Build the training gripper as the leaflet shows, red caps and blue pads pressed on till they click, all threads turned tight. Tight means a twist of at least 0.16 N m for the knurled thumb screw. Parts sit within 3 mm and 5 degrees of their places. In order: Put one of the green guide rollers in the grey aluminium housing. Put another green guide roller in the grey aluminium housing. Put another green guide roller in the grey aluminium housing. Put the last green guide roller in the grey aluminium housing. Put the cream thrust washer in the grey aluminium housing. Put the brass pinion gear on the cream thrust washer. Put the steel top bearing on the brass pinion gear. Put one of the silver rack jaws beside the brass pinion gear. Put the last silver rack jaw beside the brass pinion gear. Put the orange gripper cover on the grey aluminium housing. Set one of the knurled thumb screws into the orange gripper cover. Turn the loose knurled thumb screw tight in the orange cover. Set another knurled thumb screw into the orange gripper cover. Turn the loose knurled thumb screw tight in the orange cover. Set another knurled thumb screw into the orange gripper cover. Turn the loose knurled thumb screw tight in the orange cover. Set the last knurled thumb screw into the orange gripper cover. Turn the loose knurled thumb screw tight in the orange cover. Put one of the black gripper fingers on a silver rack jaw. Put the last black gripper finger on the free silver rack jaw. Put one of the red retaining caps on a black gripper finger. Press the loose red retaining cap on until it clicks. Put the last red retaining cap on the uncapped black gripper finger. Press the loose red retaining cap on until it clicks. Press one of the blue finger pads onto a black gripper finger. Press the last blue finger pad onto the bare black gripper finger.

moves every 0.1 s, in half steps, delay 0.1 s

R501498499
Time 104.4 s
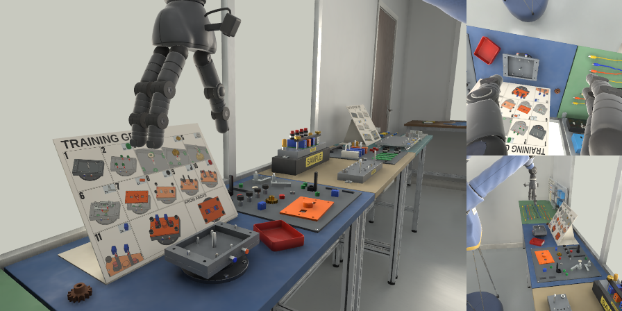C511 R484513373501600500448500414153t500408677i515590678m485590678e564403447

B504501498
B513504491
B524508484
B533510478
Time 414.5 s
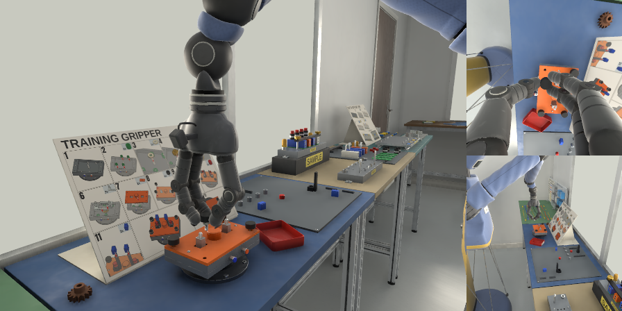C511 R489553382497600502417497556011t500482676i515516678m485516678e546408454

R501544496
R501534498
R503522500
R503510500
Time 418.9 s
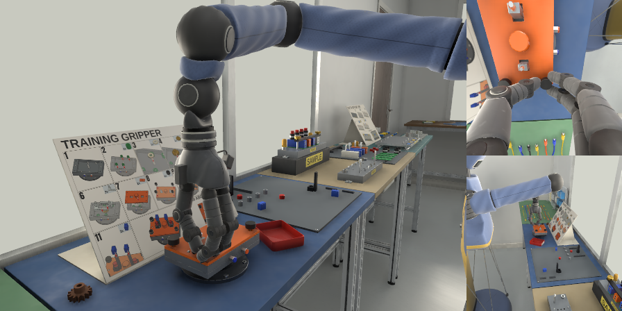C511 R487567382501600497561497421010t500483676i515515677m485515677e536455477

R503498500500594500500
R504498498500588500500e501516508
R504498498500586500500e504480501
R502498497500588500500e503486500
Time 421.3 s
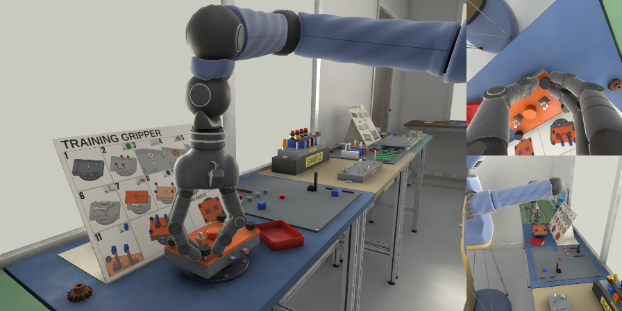C511 R488567382497600499402496478022t500477677i515521678m485521678e535458478

Rt500499500i500501500m500501500
R500498497500492500500
R501496498502458501500i500501500m500502500
R500492500502422501500e508476503
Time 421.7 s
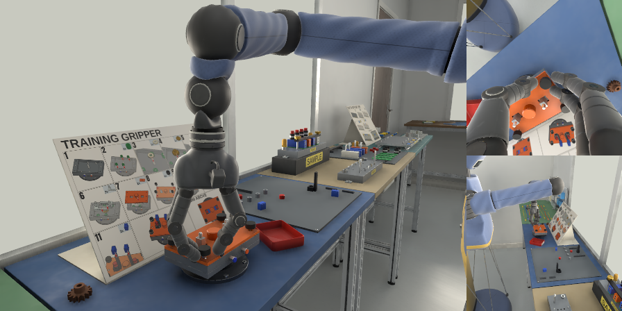C511 R488566382496600499406496465024t500476677i515522678m485522678e536457478

R500492500500406500500e509472502
R500494500500404500500e507474501
R498496499500406500500
R497496500502406501500
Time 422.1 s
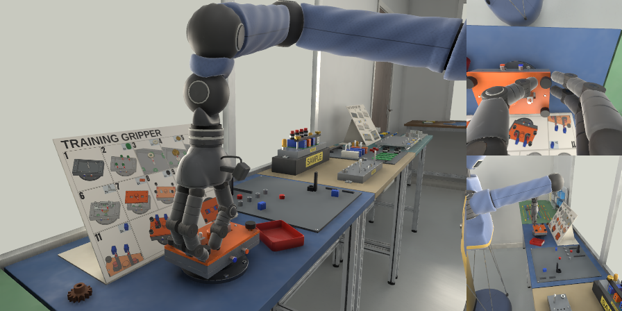C511 R488565383498600497451496413024t500476677i515522678m485523678e537451478

R497498498502406501500e503476492
R497498498500406500500
R497498498500406500500e503470487
R498498496500404500500
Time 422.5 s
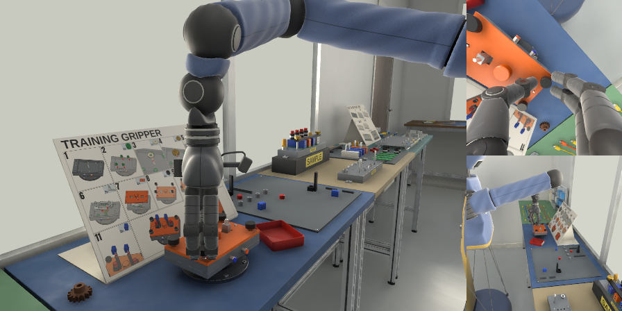C511 R488566383501600496519496402024t500476677i515522678m485523678e537445475

R498496496502404501500
R499498494502404501500e500466477
R500498497502402501500
R499498494500400500500
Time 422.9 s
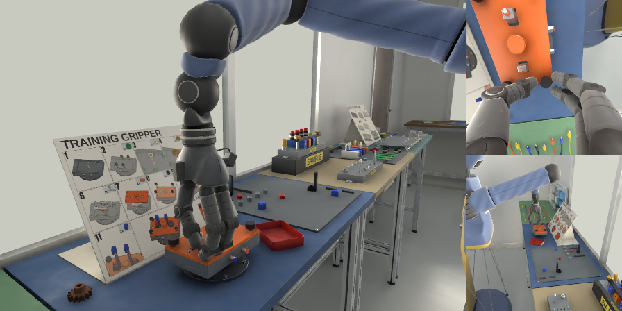C511 R487565382502600498580497440024t500476677i515522678m485523678e537437470

R498498496500400500500e502462471
R499496494500400500500
R501496496502400501500
R502498494500400503500e504460468
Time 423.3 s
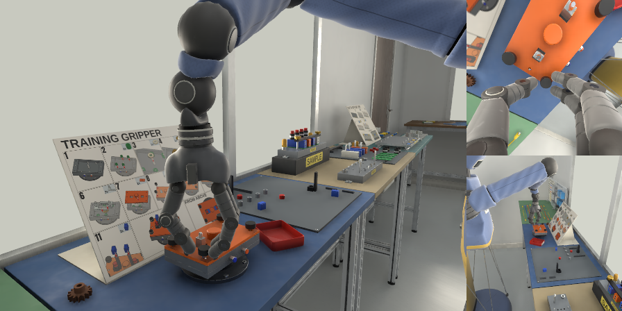C511 R487565382503600500599497510024t500476677i515522678m485523678e538428462

R504498495500396500500
R502496497500398500500
R504498495500396500500e509460466
R505498496502396501500
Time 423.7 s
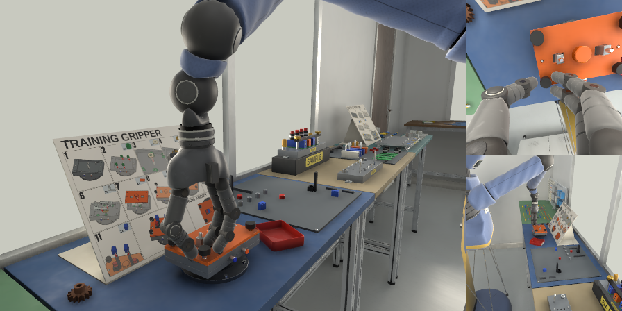C511 R487565381502600503564497577025t500476677i515522678m485523678e539419454

R502496497500396503500
R502496497500396500500e513462470
R504498498500396500500
R506498499500396500500
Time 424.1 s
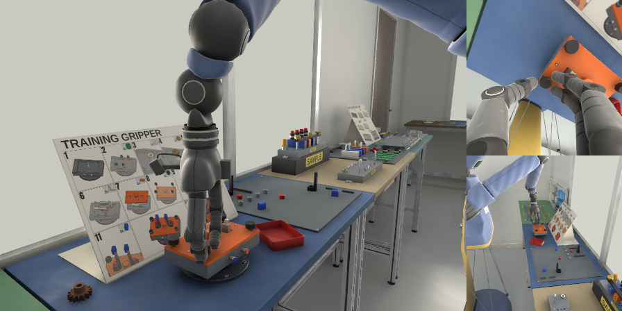C511 R488565381499600504491496599025t500476677i515522678m485523678e542410446

R504500501500396500500e513466470
R503500500500396500500
R503502500500400500500t500502500i500499500m500498500
R503502500499430502500t500505500i500496500m500496500
